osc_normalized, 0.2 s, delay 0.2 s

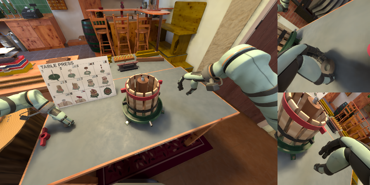R 500 -219 222, 0 0 -100, 86 50 0, 23, tips 12 21 104, 20 57 105, 6 57 105. L 449 410 12, -1 -2 -100, 26 97 -2, 37, tips 13 -15 104, 20 -65 105, 5 -64 105. Base. Head 0 32. Camera 195 -10 518, 70 0 -71, 0 -100 -1

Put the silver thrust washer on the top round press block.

[0.000, 0.000, 0.000, 0.000, 0.000, 0.000, 0.43, 0.000, 0.000, 0.000, 0.000, 0.000, 0.000, 0.000, 0.000, 0.000, 0.007, -0.028, 0.078, 0.002, -0.001, -0.007, 0.46, 0.000, 0.000, 0.000, -0.004, 0.006, 0.000, 0.000, 0.000, 0.000, 0.000, 0.000, 0.000, 0.000, 0.000]
